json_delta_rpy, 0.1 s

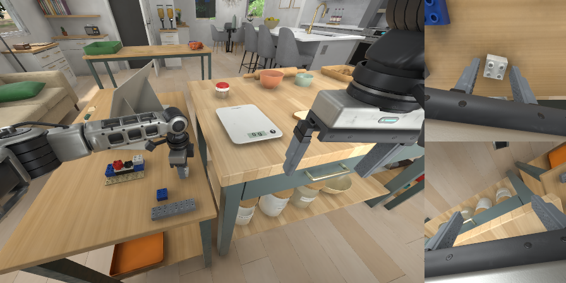R 291 -180 269, 0 0 -100, 0 100 0, 110. L 478 117 24, 0 0 -100, 100 3 0, 48. Base. Camera 125 2 463, 76 2 -65, 3 -100 0

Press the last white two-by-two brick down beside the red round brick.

{"left": {"position": {"x": -0.2, "y": -0.9, "z": -2.0}, "grip": 0.08}}
